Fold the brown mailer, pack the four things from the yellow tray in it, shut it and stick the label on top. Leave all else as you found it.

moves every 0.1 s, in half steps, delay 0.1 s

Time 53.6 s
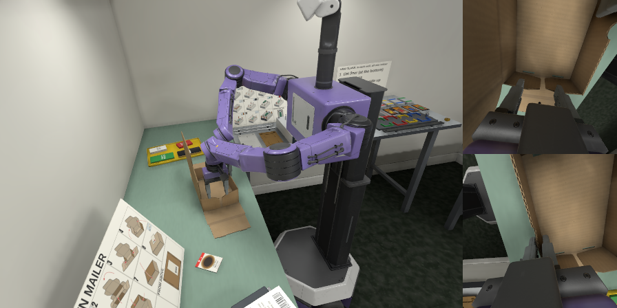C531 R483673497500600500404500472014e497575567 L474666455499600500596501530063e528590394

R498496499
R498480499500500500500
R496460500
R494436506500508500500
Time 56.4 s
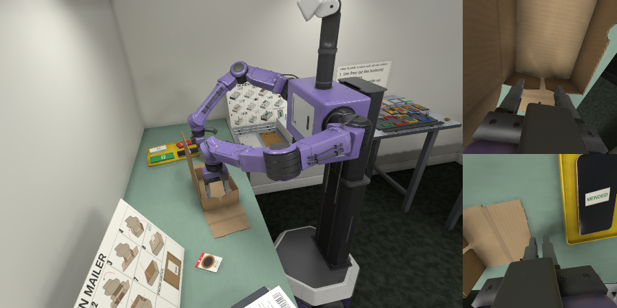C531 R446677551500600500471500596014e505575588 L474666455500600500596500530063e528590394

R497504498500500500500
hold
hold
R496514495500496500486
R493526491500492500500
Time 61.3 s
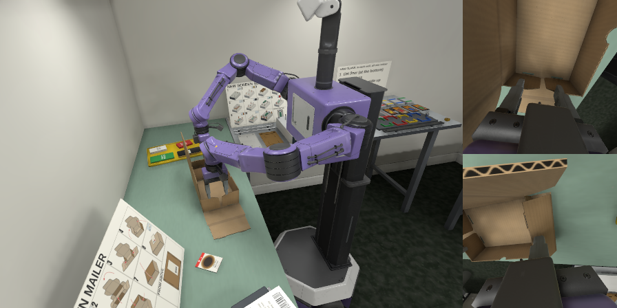C531 R458656514503600491467509594000e504563576 L474666454500600500596500529063e528590394

R498502499
hold
R499508495500498500540
R502518489500500500540
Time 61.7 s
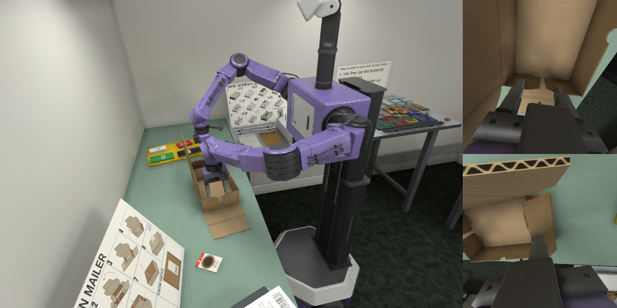C531 R458656514503600492467509594000e504563575 L474666455500600500596500529063e528590394

R504532481500500500540
R510546471500500500538
R509554468503500499500
R508558475506498501500
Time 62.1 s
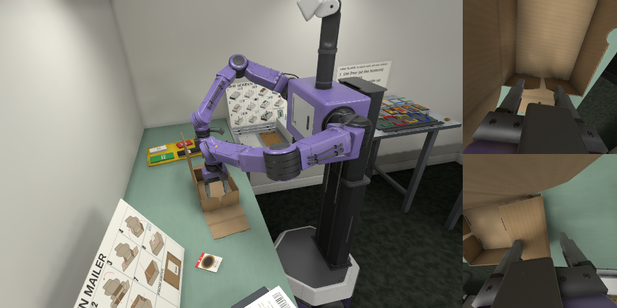C531 R459661511503600492467509594077e502564573 L474666455500600500596500529063e528590394

R504548481e483522469
R501532491506500501500
hold
hold
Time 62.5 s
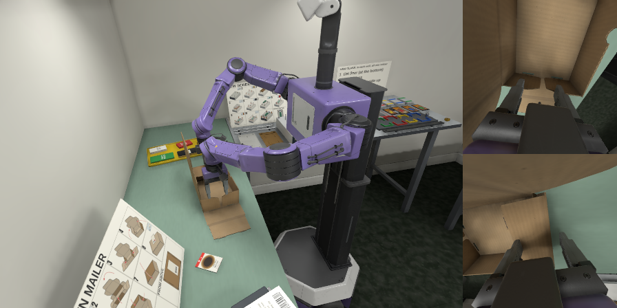C531 R460667508502600494467506594077e500566568 L474666455500600500596500529062e528590394

hold
hold
R499508497501500503477
R498508487503500515500
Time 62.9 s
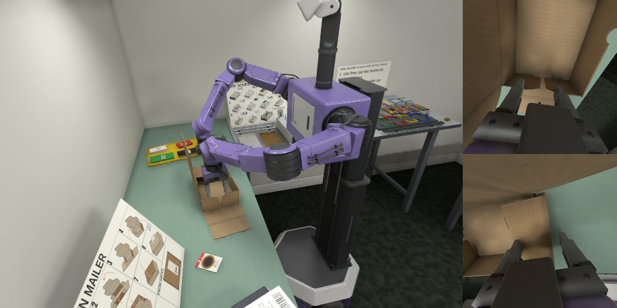C531 R460667508502600495467506594077e500567568 L474666455500600500596500529062e528590394

R497512482503500530500
R493520480500500539500
R489526480495500541500e508466463
R483534485492500537500e506478466
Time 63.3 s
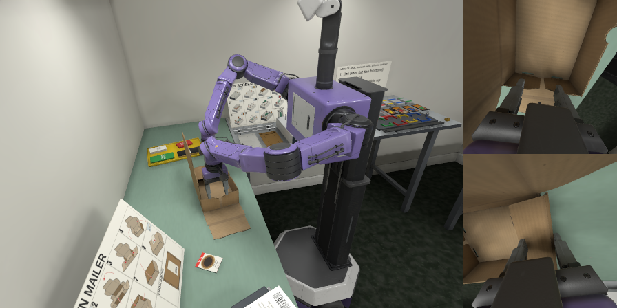C531 R460669505487599495467501594054e501563564 L474666454500600500596500529063e528590394

R478536494490500533500e503486467 L497512498501500498500
R476540505490498524500
R476552514493498517500
R475550518
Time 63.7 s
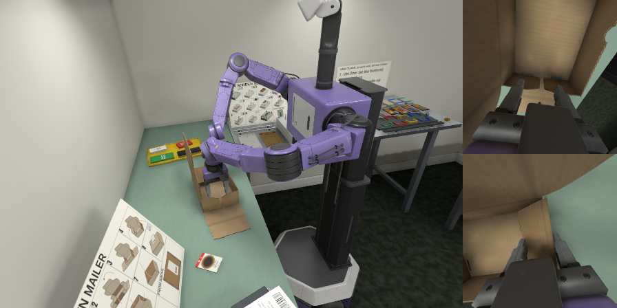C531 R458674504470595490467500594054e501560559 L474666454500600500596500529063e528591394

R480546518497500505500
R486534512
hold
hold
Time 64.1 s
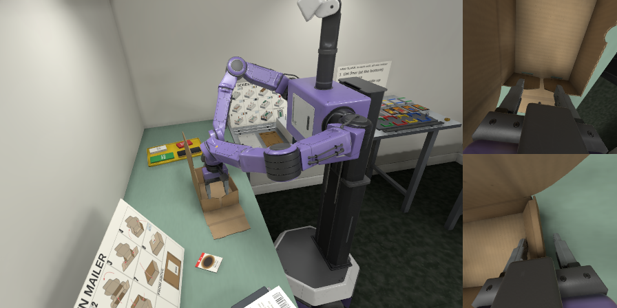C531 R455680507467594488467501594054e500563558 L474666454500600500596500529063e528590394

R496504502502500501500
hold
hold
hold
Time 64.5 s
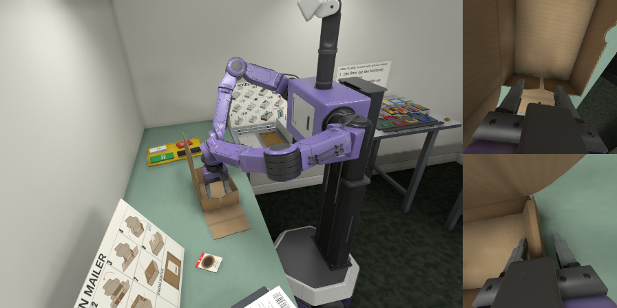C531 R455681507466593488467500594054e499564558 L474666454500600500596500529063e528590394

R497502501500500500460
R497502501500500500460
R496504502500500500460 L497514498
R497504501
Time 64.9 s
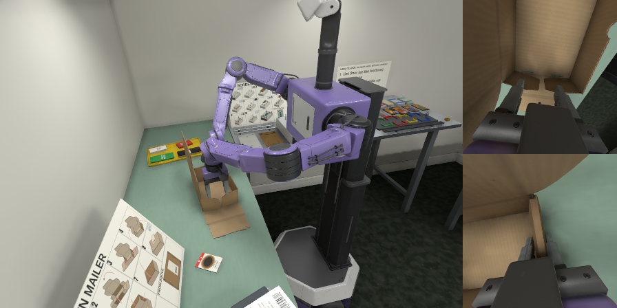C531 R455681507466593488467500594027e500564558 L474666454500600500596500529063e528590394

L498514499
L499512497
hold
L499510497
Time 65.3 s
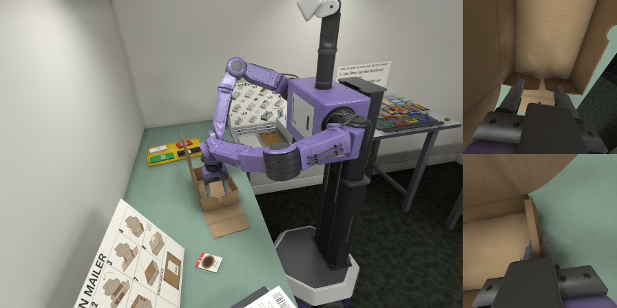C531 R454681508466593489467500595013e500564558 L474666455500600500596500529063e528590394

hold
hold
R500502493497498510507
R498502492492498521500
R496502491489498531500 L499508497
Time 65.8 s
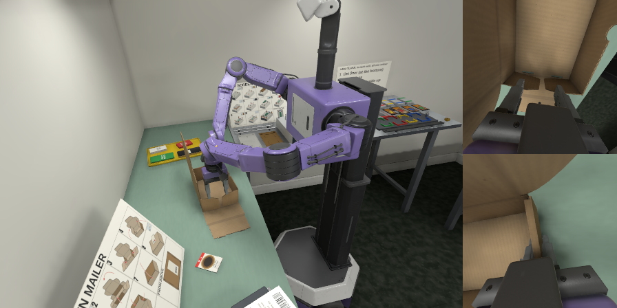C531 R454681508465593489467499594013e500564558 L474666455500600500596500529063e528590394

R494502490487498534500 L499504497
R496508491488498528500 L498500499
R496512491491498520500 L498498499
R500516493 L498496499
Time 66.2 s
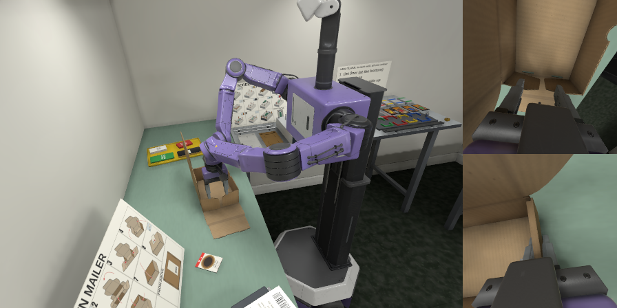C531 R453680507452587485468499595014e499566563 L474666454500600500596500529063e528590394

R500516496
hold
hold
R501518498497502510500
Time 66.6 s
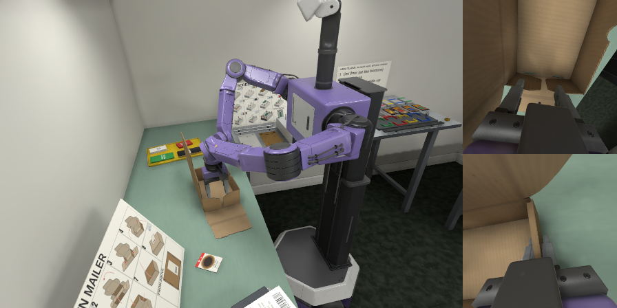C531 R453680507451585483466500594014e499567564 L474665454500600500596500529063e528590394

hold
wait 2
R501518498497500510510 L499484495500500500460
L502468489500496500460
R500520500 L510464476500480500460
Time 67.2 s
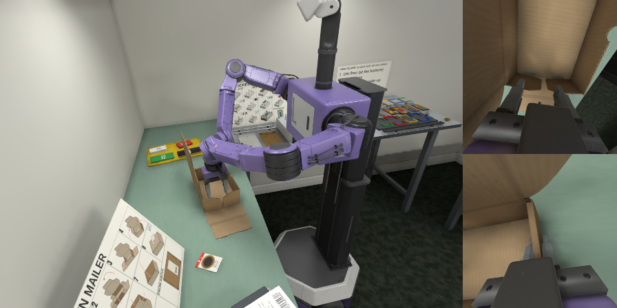C531 R453680507451585482466500594021e499567564 L474665454500600500596500529046e528589394

R502524501 L522474462500460500477e526478464
R502526501499502506500 L531486447500442500500e538476451
R502528501499502506491 L536494438500430500500e542482448
L538496432500422500500e548480447
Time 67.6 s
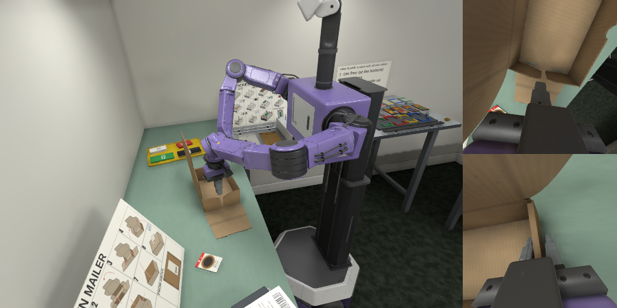C531 R453680506450585482466500594024e499568565 L477660449500600500589500545000e532585388

R502526501 L538500432501420498500e552480447
R502516501 L536504431501420498500e553484450
R502506501 L533510431499420497500e549490457
L530518434499420497500
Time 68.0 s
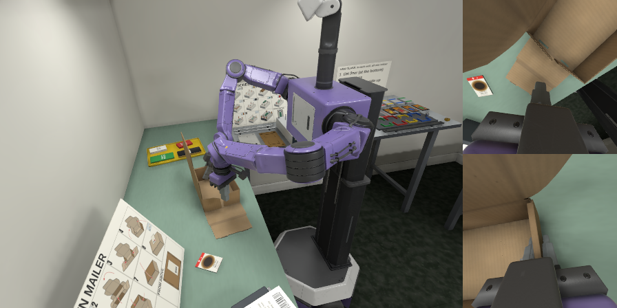C531 R453680506450585482466500594015e499568565 L484659438499600500562500579000e540582380

L527524435499420497500
R503506499 L526528436500420500500
L524530435500420500500e541504470
L523532437500420500500e540508472
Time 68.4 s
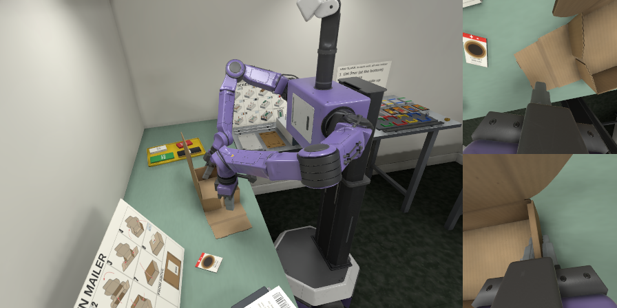C531 R453680506449584482466500594015e499568565 L488662429500600500527500596000e547581374

L520534438500422500500e539512474
L519544448500434500500e531516479
L514554460500450500500
L510560476
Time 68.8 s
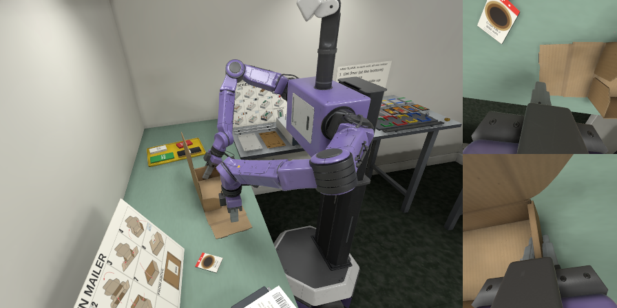C531 R453680506449584482467500594015e499568566 L491667418500600500484500599000e554583369

L505558487498486499500
L500542496
L500524500500498500500
hold
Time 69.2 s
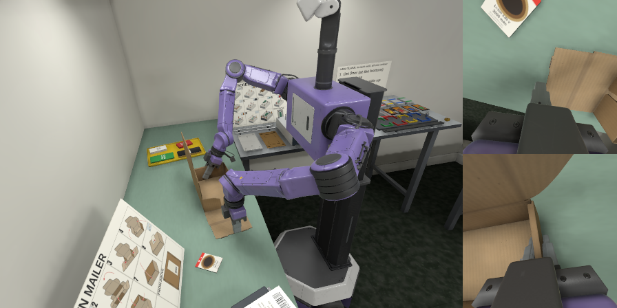C531 R453680506449584482467500594015e499568566 L493676414500600500467500594000e554586369

hold
hold
hold
L501512503
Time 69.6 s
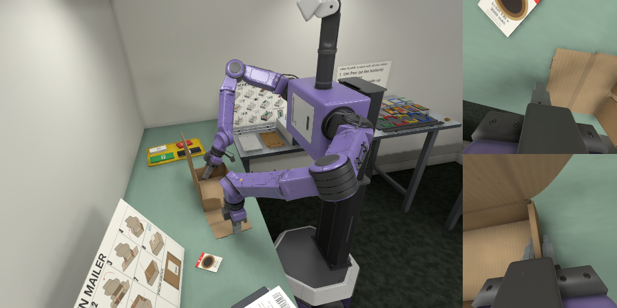C531 R453680506448584482467500594015e499568566 L493678414500600500467500594000e554586369

L504522505
L504532505
L502532504
L499524502
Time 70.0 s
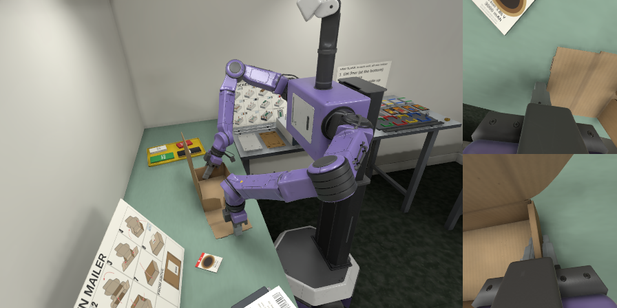C531 R453680506449584482467500594015e499568566 L494682415500600500467500594000e553587369

L498516503
L496508511
L494502518
L494502518e489506507
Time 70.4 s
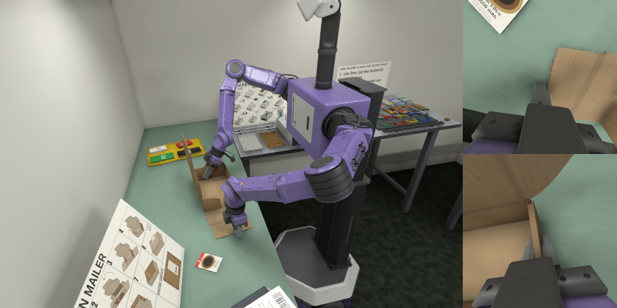C531 R453679506448584482467500594015e499568566 L494684415500600500467500594000e552588370

L495502513e492506505
L495498509e496504502
R500510500 L496492507
L495484509
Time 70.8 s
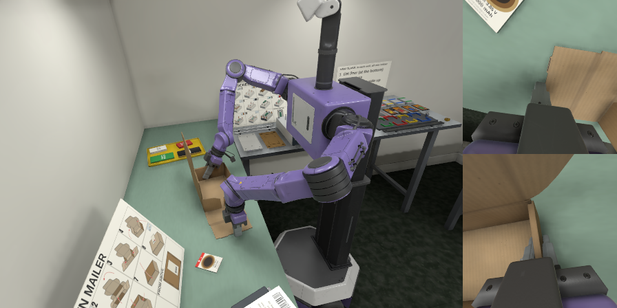C531 R453679506448584482467500594015e499568566 L493684416500600499467501594000e550588371

L496474511
L494464515
L493458519
L489452526
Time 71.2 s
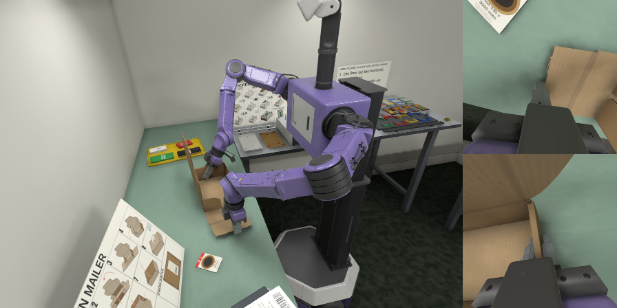C531 R453680507448584482467500594015e499568566 L493680417500600499467501594000e551587371

L487450534e494482506
L486454540e486482512
L487462539e487490511
L497482510508500502500
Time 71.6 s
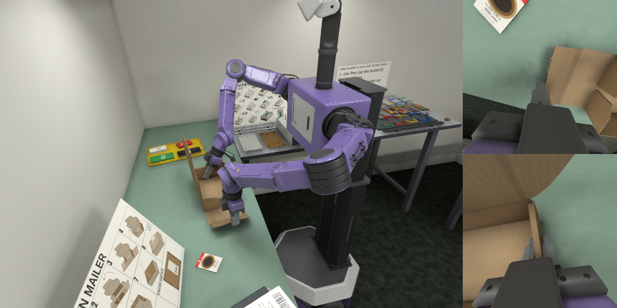C531 R453679507448584482467500594015e499568566 L492672421500600499467501594000e550583372

L507508476514500504500
L516538454519500507500
L517558452521500508500
L511568469519500507500
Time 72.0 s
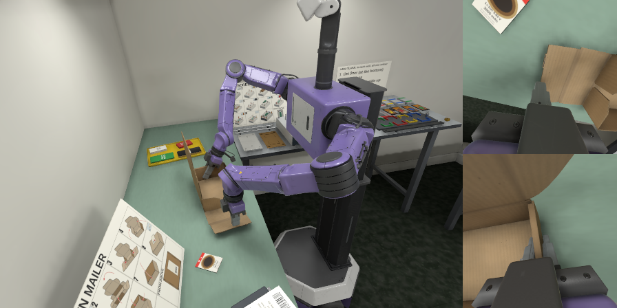C531 R453680507448584482467500594015e499568566 L492672419499600505467495594000e554585369

L502566492518500506500
L496548507513500505500
L493526517513498505500
L493502517517500507500
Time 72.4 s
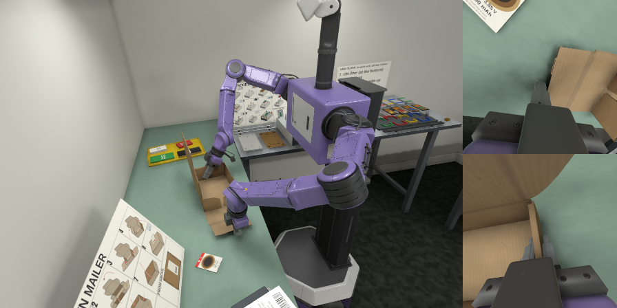C531 R453680507448584482467500594015e499568566 L493683416495599515467484593000e558590366

L494484515523500509500e530512485
L493462517531500511500e548510482
L491444523537500512500e552508479
L487426534537500512500e544502484
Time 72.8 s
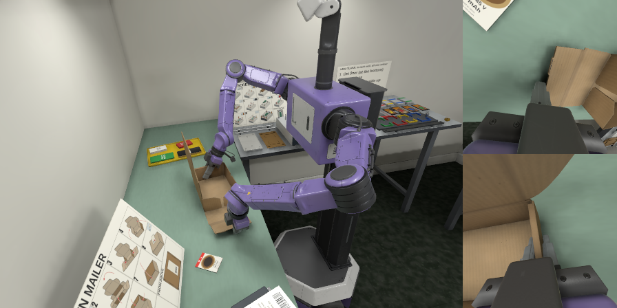C531 R453680507448584482467500594015e499568566 L493680419490596528468470590000e562592365

L480418546532500512500
L474416559
L471420569508500502500
L468432581489500496500
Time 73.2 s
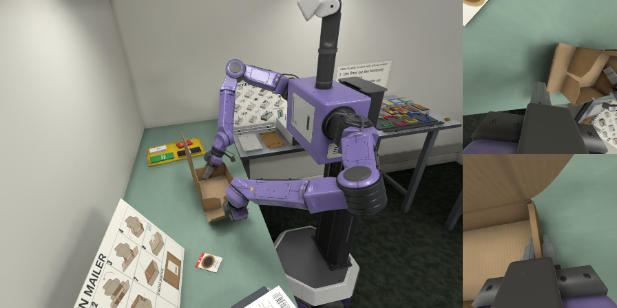C531 R453680507448584482467500594015e499568566 L490667426485589543470455584000e567591363

L465444591474500489500
L465460595461500487500e380444571
L464472593455498485500
L467482583455498485500
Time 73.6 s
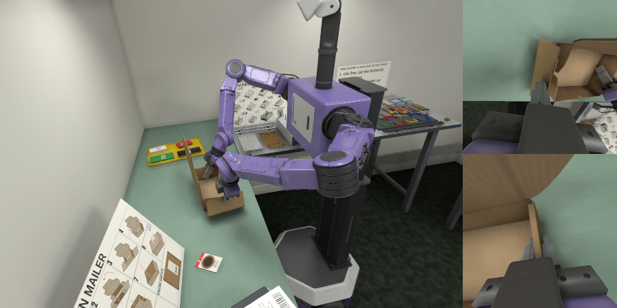C531 R453680507448584482467500594015e499568566 L485658440490595531468468589000e554584369

L474490568457500486500
L481496544470500492500
hold
L495500509494500499500
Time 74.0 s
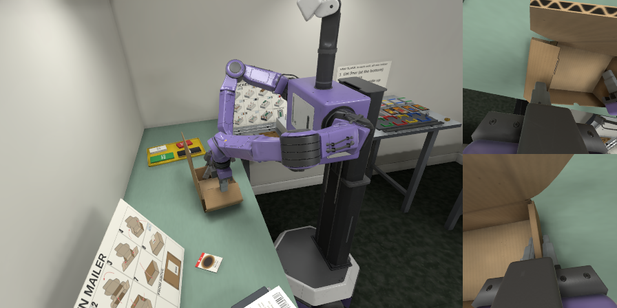C531 R453680507448584482467500594015e499568566 L481656450497599510467490594000e537575385

hold
L497502501
hold
L496510502500500500540
L494520506500500500540
